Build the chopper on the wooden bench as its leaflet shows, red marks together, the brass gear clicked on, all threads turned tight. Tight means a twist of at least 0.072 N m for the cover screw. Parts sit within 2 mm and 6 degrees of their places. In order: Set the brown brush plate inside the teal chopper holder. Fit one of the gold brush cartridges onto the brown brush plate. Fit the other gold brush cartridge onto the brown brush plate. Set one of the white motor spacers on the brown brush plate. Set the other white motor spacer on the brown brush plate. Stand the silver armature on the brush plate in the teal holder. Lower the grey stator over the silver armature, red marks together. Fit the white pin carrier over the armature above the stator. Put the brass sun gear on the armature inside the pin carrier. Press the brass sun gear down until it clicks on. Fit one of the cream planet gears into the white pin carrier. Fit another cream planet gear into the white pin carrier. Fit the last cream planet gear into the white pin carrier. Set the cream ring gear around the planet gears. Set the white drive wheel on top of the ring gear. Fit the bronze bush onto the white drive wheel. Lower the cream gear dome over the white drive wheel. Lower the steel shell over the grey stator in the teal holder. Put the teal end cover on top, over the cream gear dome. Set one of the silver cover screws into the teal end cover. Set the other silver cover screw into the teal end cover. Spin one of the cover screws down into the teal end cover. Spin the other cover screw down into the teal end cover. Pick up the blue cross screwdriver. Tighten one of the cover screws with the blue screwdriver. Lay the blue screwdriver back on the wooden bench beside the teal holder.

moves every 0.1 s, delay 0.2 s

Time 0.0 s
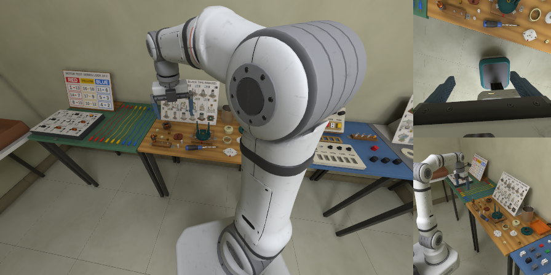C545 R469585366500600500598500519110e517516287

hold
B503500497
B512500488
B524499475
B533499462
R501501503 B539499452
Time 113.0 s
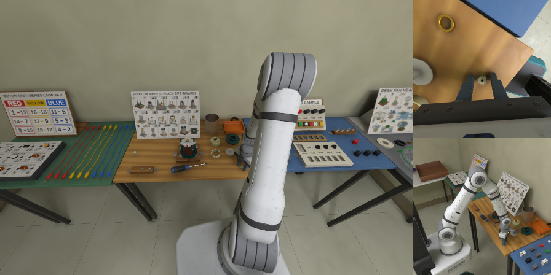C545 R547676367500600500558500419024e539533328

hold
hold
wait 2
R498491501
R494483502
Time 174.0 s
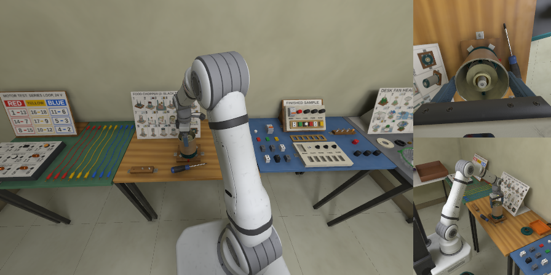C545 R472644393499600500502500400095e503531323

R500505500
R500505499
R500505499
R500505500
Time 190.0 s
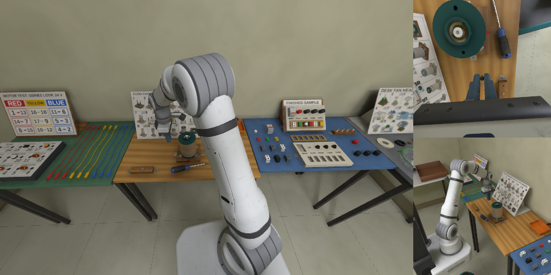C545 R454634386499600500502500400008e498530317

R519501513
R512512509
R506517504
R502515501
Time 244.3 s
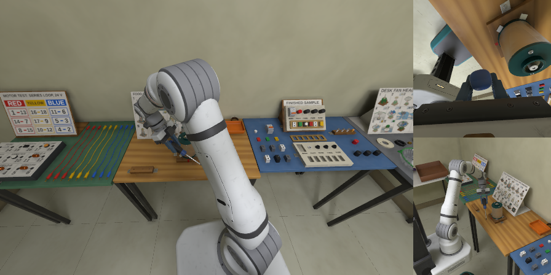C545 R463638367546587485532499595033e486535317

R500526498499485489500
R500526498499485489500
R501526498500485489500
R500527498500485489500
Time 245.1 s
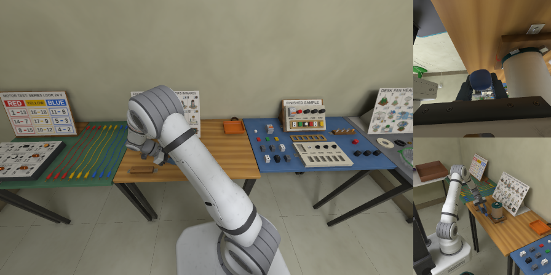C545 R464661365573567510488499599033e465552321

R500526500501494494500
R500517499501497497500
R501508499
R501502499
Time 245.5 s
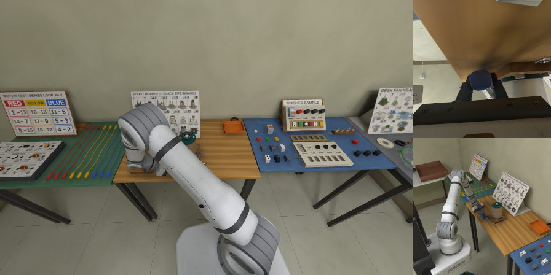C545 R464673365579558520476499597033e458562322

hold
hold
R500500500500500500500
hold
hold
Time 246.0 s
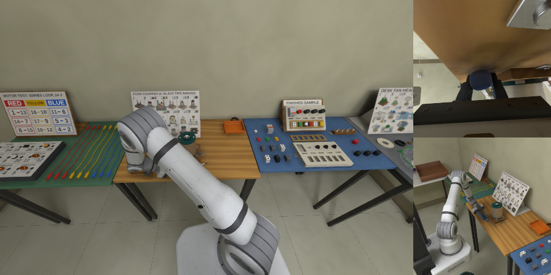C545 R463674365579557522475498597033e457563322

hold
R500499500500500500500
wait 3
R500500500500500500517
hold
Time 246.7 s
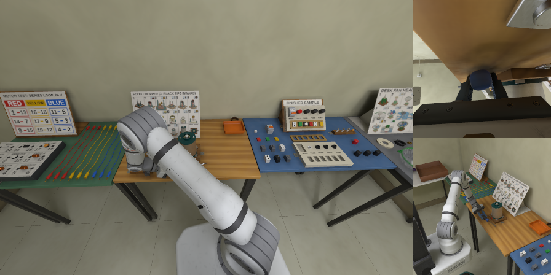C545 R463674365579557522475498597033e457562322

hold
hold
hold
hold
R500498500
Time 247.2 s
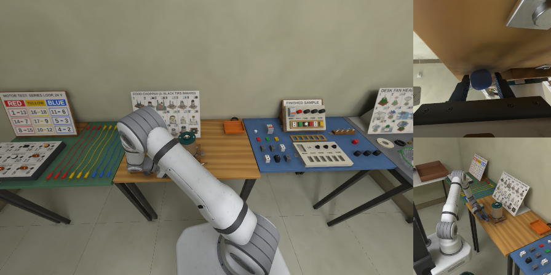C545 R463674365579557522475498597050e457562322

R501491499499501501500
R500480499498501502500
R497465498497500504500
R493454498497500507500
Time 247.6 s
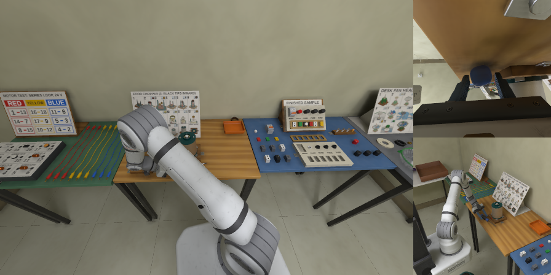C545 R464670365579558520475499597050e459559321

R490449497497500510500
R488450496497500512500
R487455496497500511500
R488462496497500509500
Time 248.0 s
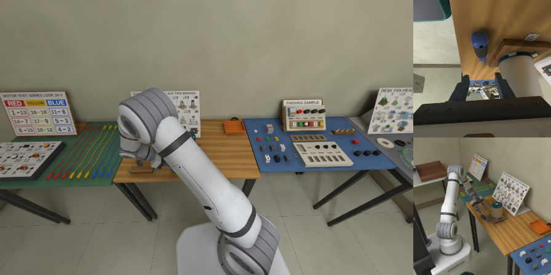C545 R459650364570569518475500597050e470543313

R491473498498500507500
R495483499499500505500
R498492499
hold
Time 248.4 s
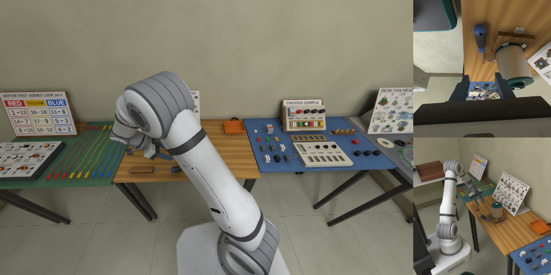C545 R455638363562577516475500597050e478535309

hold
R500500500
hold
hold
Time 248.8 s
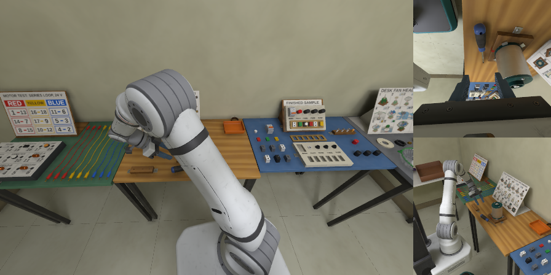C545 R455637363561577516475500597050e478535308

hold
hold
hold
hold
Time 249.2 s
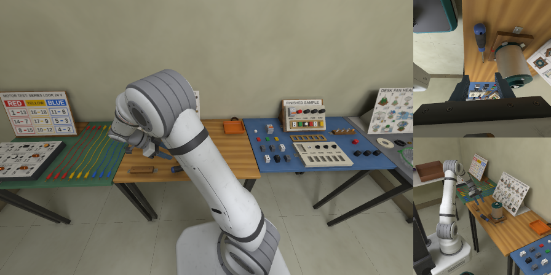C545 R455637363562577516475500597050e478535308

done
